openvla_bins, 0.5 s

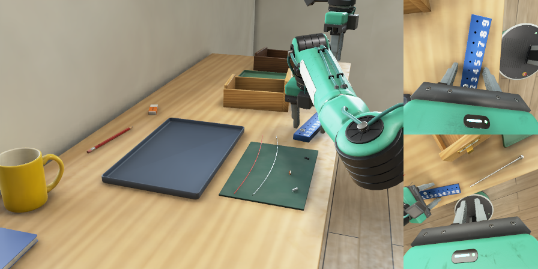R 361 -210 1170, 0 92 39, 53 -33 78, 20. L 276 -24 1105, 14 80 58, 85 20 -48, 60. Camera 1233, -1 -92 -39

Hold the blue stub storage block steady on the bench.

87 196 92 128 128 128 46 110 137 101 213 148 81 139
